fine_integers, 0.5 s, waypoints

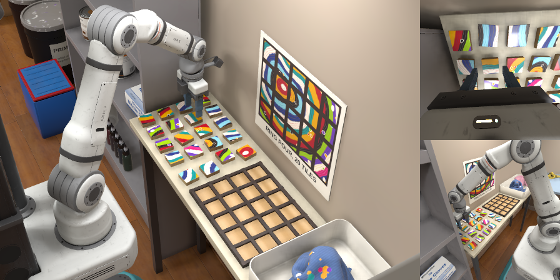R 513 215 852, 1 0 -100, 3 -100 0, 57. Camera -172 -1079 2057, 37 64 -68, 87 -50 0
51251,21471,85189,31370,409,93,5662

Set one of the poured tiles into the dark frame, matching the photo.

51152,21298,82989,31443,546,172,5662
